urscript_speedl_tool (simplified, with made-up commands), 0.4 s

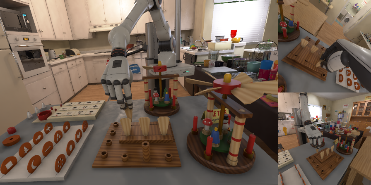R -68 242 520, 4 100 2, -8 2 -100, 0, tips 21 55 176, 34 74 178, 8 76 178, -14 58 84, -30 57 76. Base. Camera 371, -3 35 94, 100 8 0

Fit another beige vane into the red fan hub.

speedl(in_tool([0.006, -0.076, -0.127, 0.59, 0.79, 0.33]), a=5)
rq_move(255)
set_thumb([0.000, 0.000, 0.000])
set_index([0.000, 0.000, 0.000])
set_middle([0.000, 0.000, 0.000])
set_ring([0.001, 0.002, -0.006])
set_little([-0.002, 0.002, -0.005])
set_base([0.000, 0.000, 0.000])
